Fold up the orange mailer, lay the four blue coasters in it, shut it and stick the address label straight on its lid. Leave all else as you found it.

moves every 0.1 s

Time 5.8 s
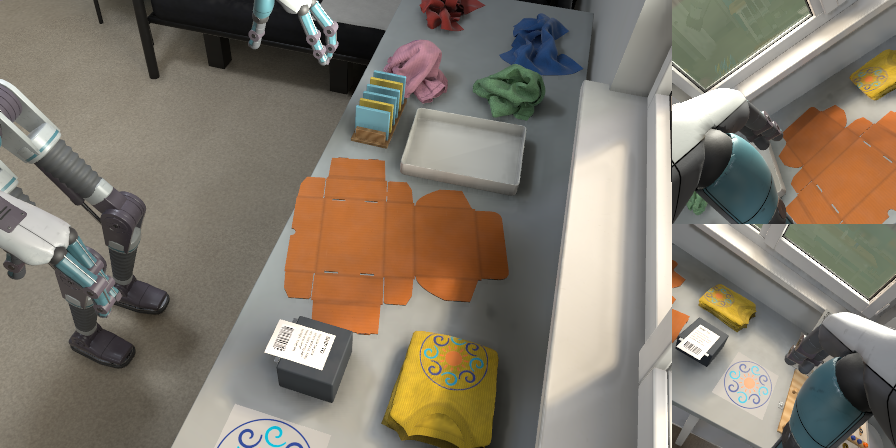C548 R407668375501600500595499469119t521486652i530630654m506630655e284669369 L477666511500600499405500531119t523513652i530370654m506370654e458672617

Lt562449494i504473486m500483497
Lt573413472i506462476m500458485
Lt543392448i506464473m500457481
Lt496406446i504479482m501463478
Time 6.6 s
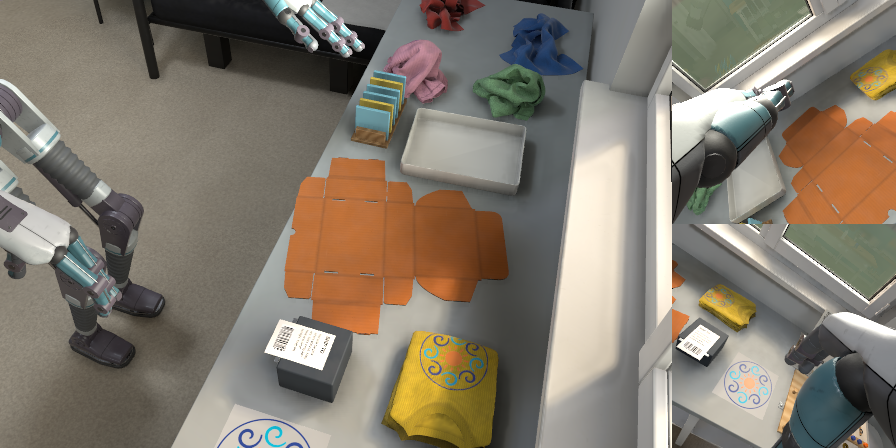C548 R408668375500600500595499469119t521486652i530630654m506630655e284669369 L478666511500600499405500531037t575374593i538324621m506310626e458672617

R502502500501500500500
R506506500503501499500 Li500500499m500500499
R511512501506502497500e505512502
R517518503508502496500e508520503 Lt499499499m501500500
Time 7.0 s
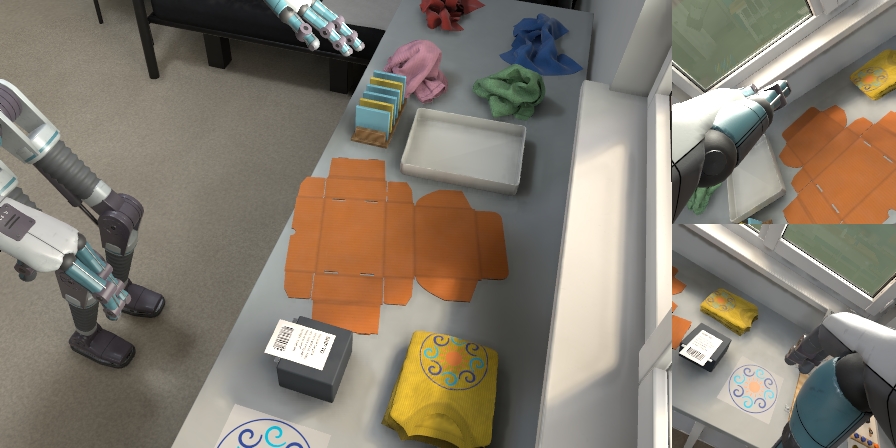C548 R411672376503600506594499467119t521486652i530630654m506630655e284671369 L477666511500600499405500531035t573373593i538323620m506310625e458672617

R523524504511503496500e511522503 Lt501500499
R529528507513503495500e513525504 Lm500500501
R535533511516504494500e517530506
R540535516517504493500 Lt499499500
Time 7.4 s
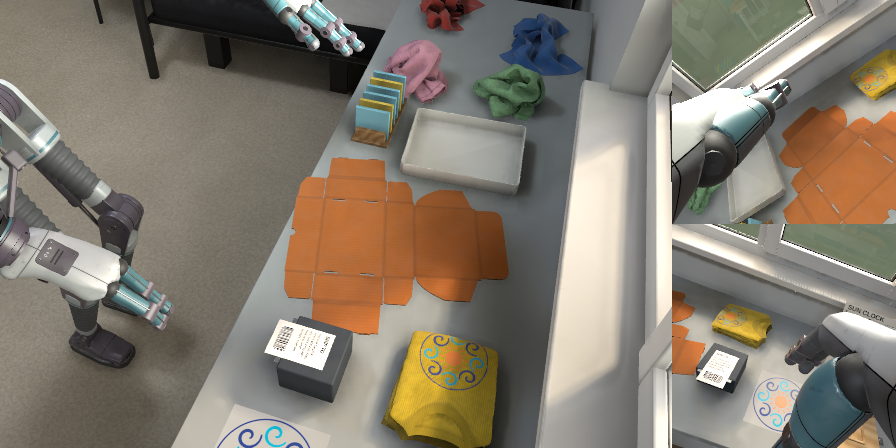C548 R424684380511596526593500462119t521486652i530630654m506630655e290681370 L477665511500600500405500531036t574373592i538323619m506310626e458672616

R545537521518504493500 Lm500498498
R549538527519504494500e528535510
R553537532519504494500e531530510
R554535537519503494500e533527510 Lt499500500
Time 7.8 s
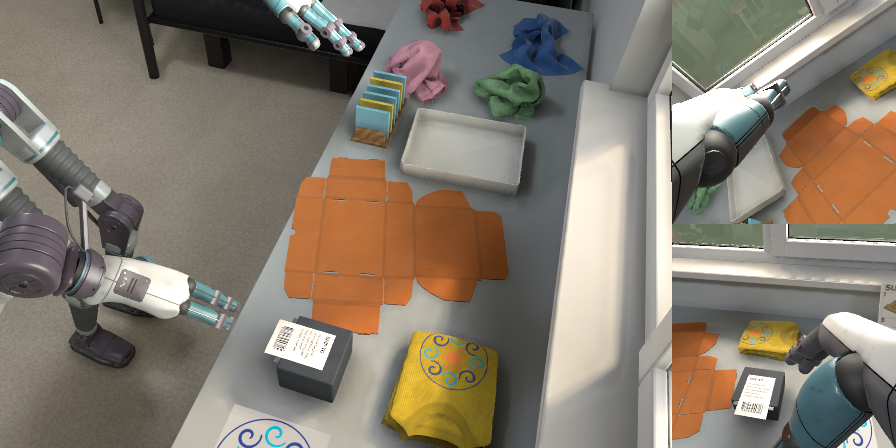C548 R446698393520585550591503458119t521486652i530630654m506630655e302694374 L478665511500600500405500531035t572372592i538323619m506309625e458672616

R553532542518503495500e535527512
R551529544517502496500e536525512
R548525546516502496500e535520512
R544523545514502497500e533517512
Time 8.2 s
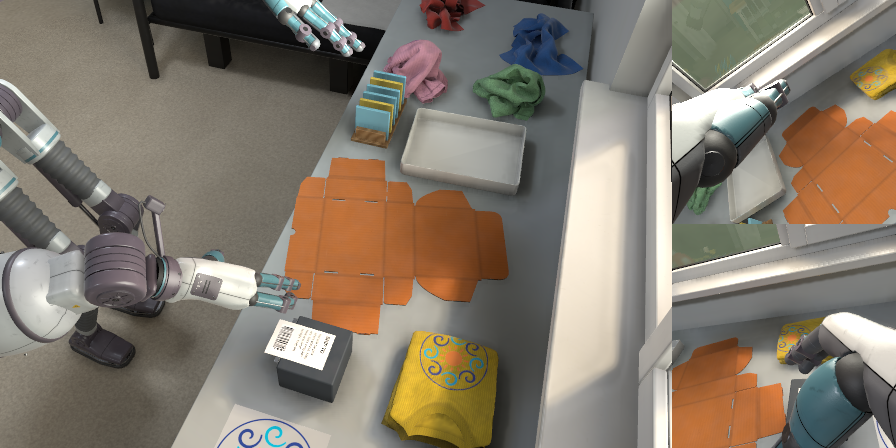C548 R467710412524569568590510458119t521486652i530630654m506630655e318704379 L478666511500600500405500531036t572372592i538323619m506309625e458672616

R538517542512501498500e530513511
R532514538510501498500e527510509
R525511532508501499500e521507508
R518508524506500499500e516505506
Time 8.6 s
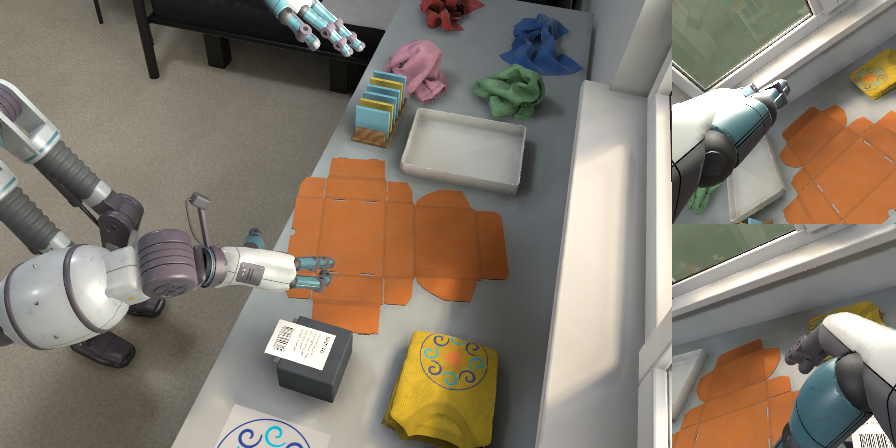C548 R480714427525559577590514459119t521486652i530630654m506630655e330708383 L478665511500600500405500531036t572372592i538323619m506309625e458672616

R511504515e510503504
R505503507e504502502
Re501500500
hold
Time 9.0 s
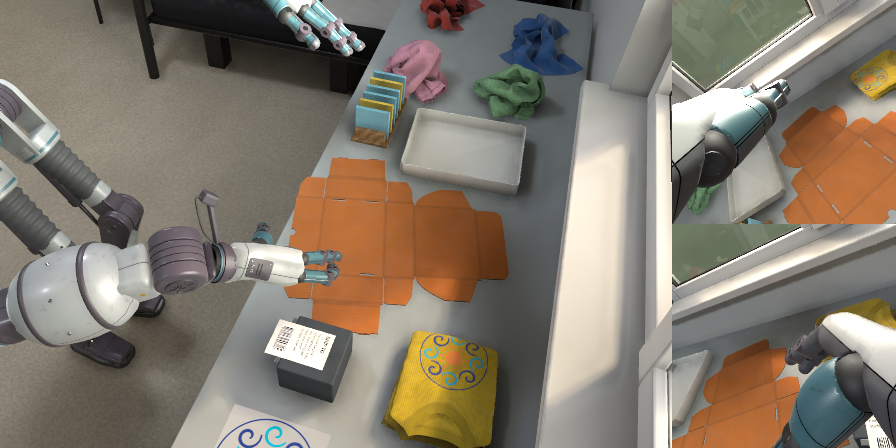C548 R482715430526558578590514460119t521486652i530630654m506630655e333709383 L478666511500600499405500531036t572372592i538323619m506309625e458672617

hold
hold
hold
Rt500502501i500498501m500498500 L498526492500498497500e498491512
Rt500505501i500495501m500494500 L497552485501495495500e498481518
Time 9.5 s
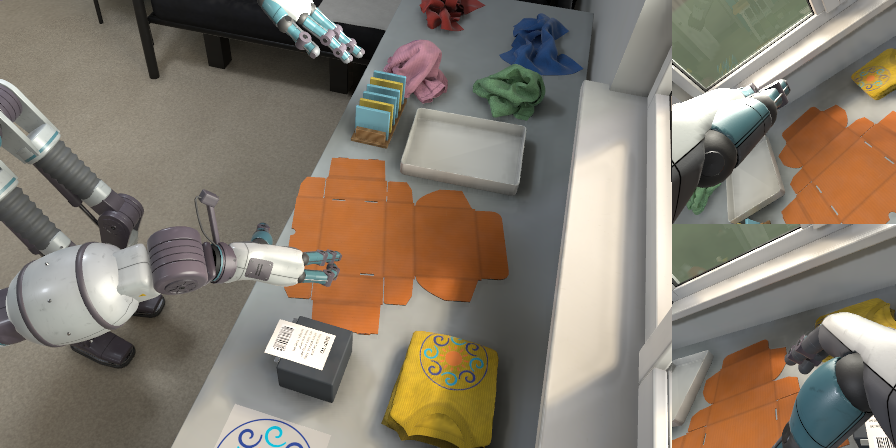C548 R482715430526558578590514460119t521488652i530628654m506629654e332709383 L477672509502600500404502529036t572372592i538323619m506309625e458671618

Rt500508501i500492501m500491500 L496565482501494494500e499490511
R500500500501500500500t500510501i500491500m500490500 L496565482500495494500e498512497
Rt500510500i500490500m500489500 L495567481500495494500e497529488
R501500500t500505500i500496500m500495500 L495565481501495493500e496533483
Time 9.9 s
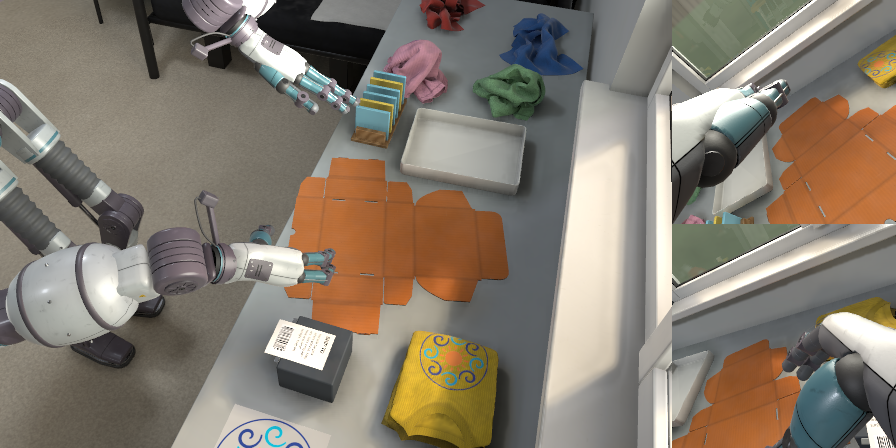C548 R482715430526557578590514460096t522500653i530616655m506616654e332709383 L476700501511599502403510520036t572372592i538323619m506309625e457673618

Rt500504500i500496500m500495500 L495564481501495493500e495534480
Rt500503500m500499500 L495564481500495493500e494534479
Rt500508501i500494500m500497500 L495565481500494493500e493534478
Rt500501500i500499500m500499500 L495564481501495493500e492534476
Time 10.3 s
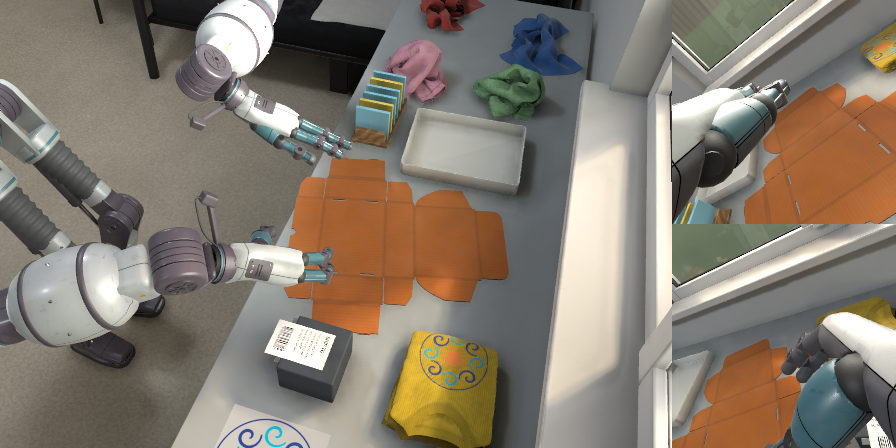C548 R482715430526557578590514460087t522505654i530612655m506614654e332709384 L475726494520598504403520512036t572372592i538323619m506309625e455687609

L494563483501496494500e490533478
L492562487500496495500e489532482
L491555491500497496500e487530488
L490549495e484531493
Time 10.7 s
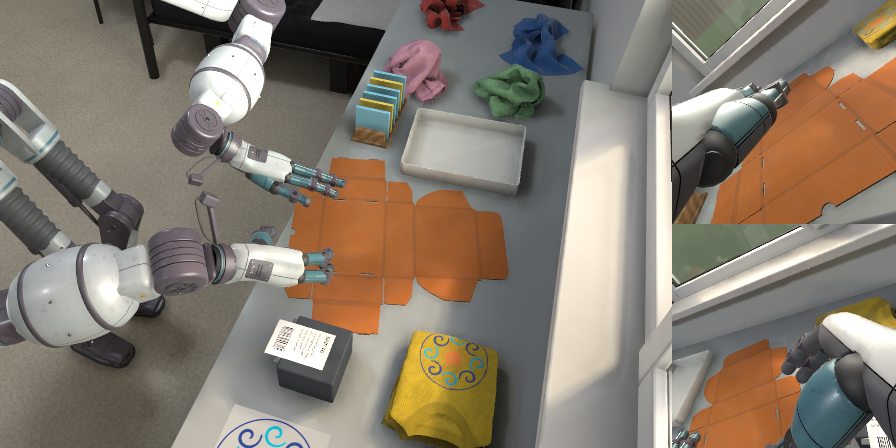C548 R482715430526557578590514460090t522503653i530613655m506613654e332709384 L472751489526596507404525508036t572372592i538323619m506309625e450701601

L490544498500499499500e484527497
L488544500e486523499
L488544501e487519499
L488541501e488517500
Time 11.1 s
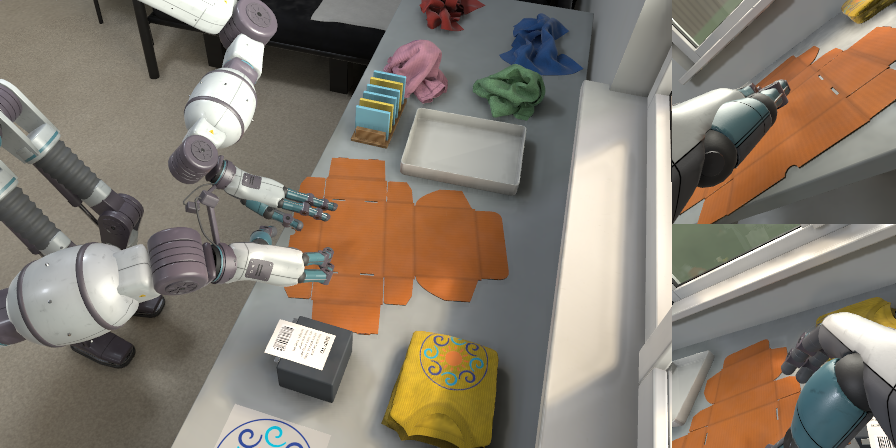C548 R482715430526557578590514460090t522503653i530613655m506613654e332709384 L467770489526596507404526507036t572372592i538323619m506309625e444711600

L492526501
hold
R500500501
hold
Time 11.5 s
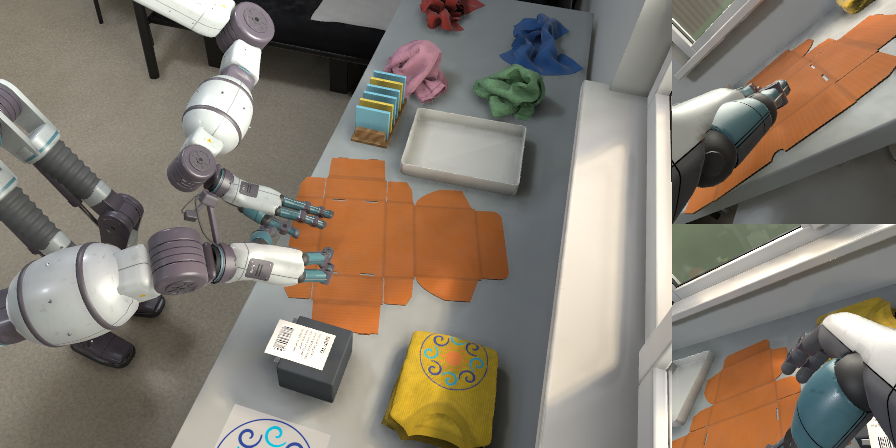C548 R482715431526557578590514460090t522503653i530613655m506613654e332709384 L466774489527596507404526507036t572372592i538323619m506309625e442714600

hold
hold
L501500500
hold
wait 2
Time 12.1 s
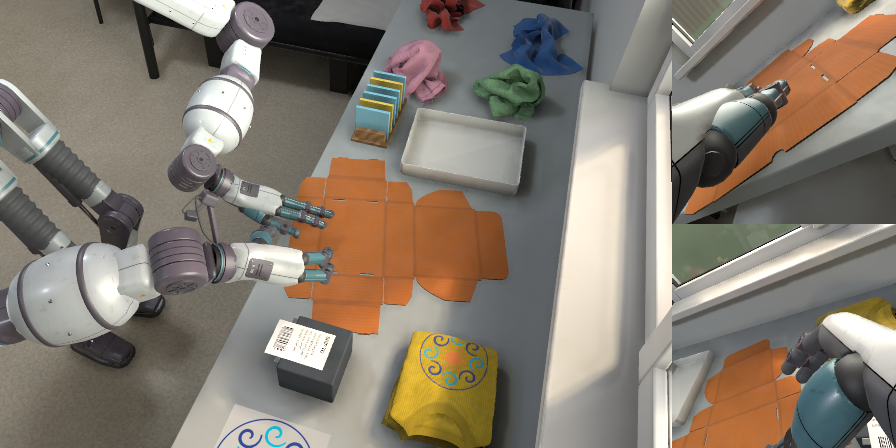C548 R482715431526557578590514460090t522503653i530613655m506613654e333709384 L466774489526596507404526507036t572372592i538323619m506309625e442714600

L500513500
L500525500
L499525500e495508498
L500516500e498503499
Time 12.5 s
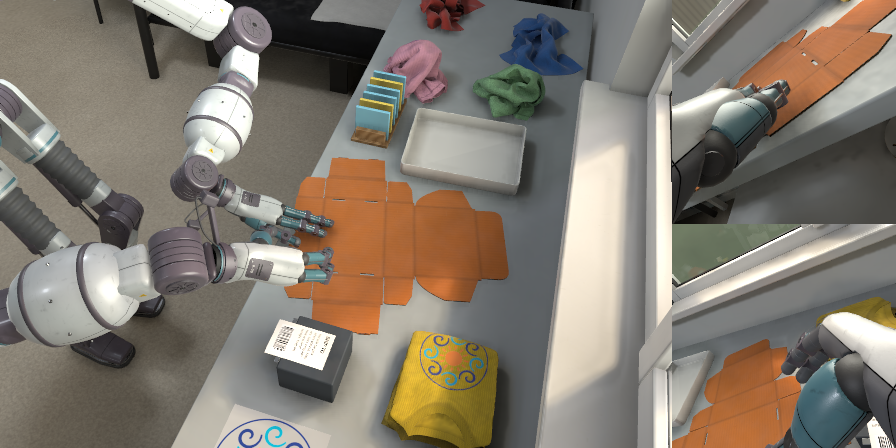C548 R482715431526557578590514460090t522503653i530613655m506613654e333709384 L466782489526596507404526507036t572372592i538323619m506309625e440717600

L501510500
L500510500
hold
L499503500i500501502m500501501
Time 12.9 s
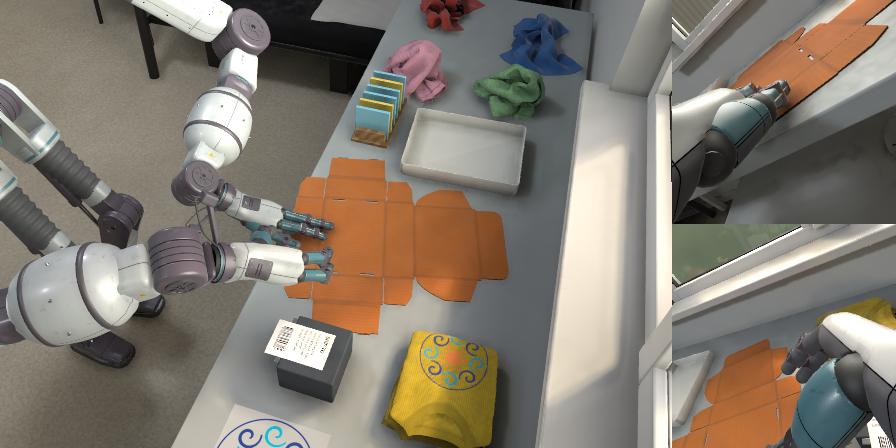C548 R482715431526557578590514460090t522503653i530613655m506613654e333709384 L466785489527596507404527507037t572372592i538322618m506309624e439718599

hold
hold
R508505501504504506500 L497506504500501501500m501500499
R516509502508508511500 L494509509500502502500m501502501
